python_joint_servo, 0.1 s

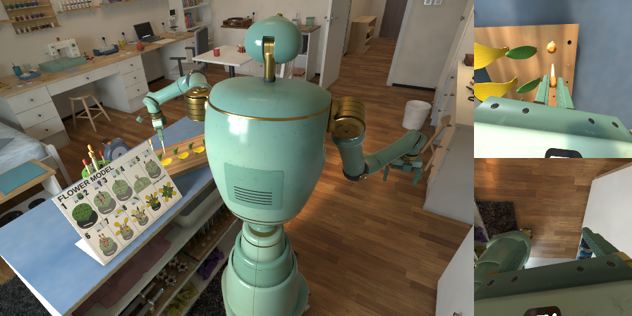R joints 25 11 48 85 39 -133 -2, 350 -558 43, 0 -1 -100, 0 -100 1, 110. L joints 92 22 118 73 -74 -77 52, 330 623 134, 0 0 -100, 83 56 0, 15. Torso joints 379. Base. Camera -783 -187 876, 78 27 -57, 29 -95 -5
right.servo_j([0.444, 0.187, 0.838, 1.485, 0.689, -2.329, -0.027])
right.gripper.move(0.110)
left.servo_j([1.611, 0.380, 2.054, 1.280, -1.300, -1.335, 0.900])
left.gripper.move(0.015)
torso.move(0.379)
base.move(0.000, 0.000, 0.000)

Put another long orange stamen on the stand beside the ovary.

left.servo_j([1.610, 0.381, 2.054, 1.279, -1.299, -1.334, 0.901])
left.gripper.move(0.000)
